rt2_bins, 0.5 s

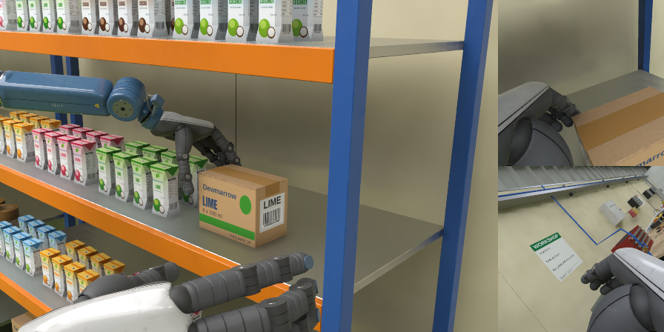R 721 -72 255, 60 80 -5, 78 -57 27, 136, tips 21 -15 175, 30 148 177, 6 149 178, -18 150 173, -40 147 146. L 687 730 118, 38 -23 -90, -75 -65 -15, 130, tips 21 9 176, 30 -143 178, 6 -142 178, -18 -143 173, -40 -142 148. Camera 724 -554 496, 4 96 -26, 100 -4 1

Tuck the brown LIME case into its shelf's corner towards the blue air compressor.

0 128 128 128 128 128 128 0 128 128 128 128 128 128 128 128 128 128 128 128 128 128 128 151 106 132 128 128 128 14 128 128 128 128 128 128 128 128 128 128 128 128 128 128 128
